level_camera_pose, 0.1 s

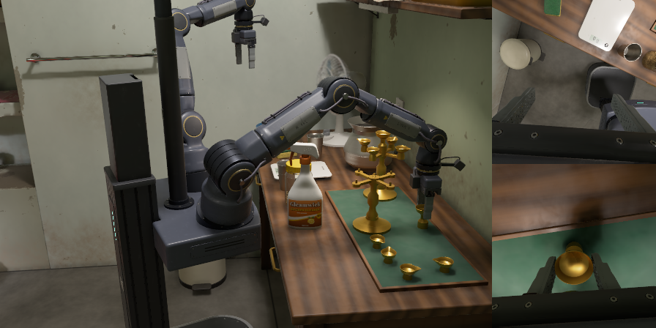R 501 662 1383, 0 100 0, 1 0 -100, 49. L -13 297 1934, 0 100 0, 39 0 -92, 110. Base. Camera 727, -1 34 94, 100 3 0
R625665596500600500501500400049 L497574734500600500539500408110 B500500500

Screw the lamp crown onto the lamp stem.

R625662596500600500501500400039
